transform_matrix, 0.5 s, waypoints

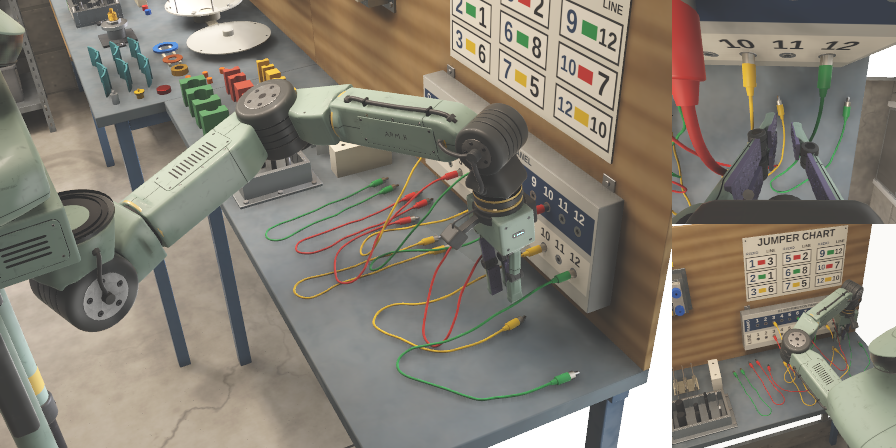R 755 -243 93, 14 -1 -99, -8 -100 0, 18. Base. Camera 177 -955 829, 34 75 -56, 88 -46 -9
matrix: 0.987 -0.079 0.137 0.755 -0.079 -0.997 -0.007 -0.243 0.137 -0.003 -0.990 0.093; gripper: 0.018
base: 0.000 0.000 0.000

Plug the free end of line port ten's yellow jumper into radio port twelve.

matrix: 0.985 0.104 0.135 0.758 0.102 -0.995 0.019 -0.239 0.136 -0.005 -0.991 0.018
